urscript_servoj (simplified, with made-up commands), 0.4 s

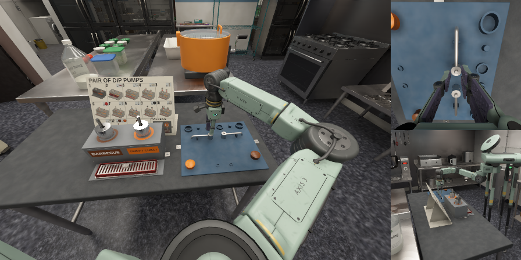R joints 39 98 -83 100 -80 96 -51, 725 100 874, 0 0 -100, 92 39 0, 23. Torso joints 602. Base. Camera 234 25 1336, 69 22 -69, 30 -95 0
servoj([0.6829, 1.7185, -1.4418, 1.7386, -1.4043, 1.6758, -0.8982])
rq_move(206)
set_torso([0.602])
set_base([0.000, 0.000, 0.0000])

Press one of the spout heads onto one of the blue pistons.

servoj([0.6884, 1.6951, -1.4708, 1.7529, -1.4312, 1.6498, -0.8869])
rq_move(255)
